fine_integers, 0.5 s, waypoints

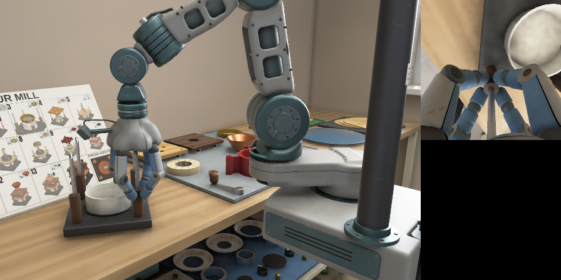R 367 346 86, 0 0 -100, 34 -94 0, 17, tips 0 -17 158, 18 0 157, 0 19 158, -19 0 157. Base. Camera -274 786 397, 67 -70 -26, -72 -69 0
36707,34551,8601,30914,5454,-33,1732,0,-1723,15753,1808,0,15696,0,1908,15800,-1873,0,15735,0,0,0

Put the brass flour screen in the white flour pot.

36702,34565,8587,30916,5454,-36,3612,0,-2819,15744,2765,0,15686,0,2816,15692,-2769,0,15728,0,0,-1
